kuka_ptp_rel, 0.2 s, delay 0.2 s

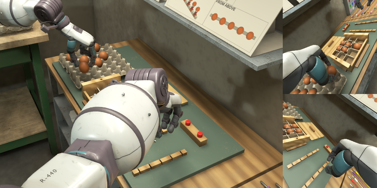R joints 124 75 -99 111 75 -51 24, 718 -383 173, 0 0 -100, 96 29 0, 19, tips 21 38 153, 30 78 155, 6 77 155. L joints 93 52 -65 116 61 -68 28, 711 136 145, 0 1 -100, -84 54 0, 20, tips 21 -30 153, 23 -85 155, 9 -56 79. Torso joints 418. Base. Camera 258 -919 801, 47 66 -58, 83 -56 2

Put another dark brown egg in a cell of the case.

R: GRIP(19.5)
L: PTP_REL {A1 0.85, A2 -4.17, A3 -0.95, A4 -1.70, A5 2.81, A6 0.16, A7 -6.26}
L: GRIP(4.7)
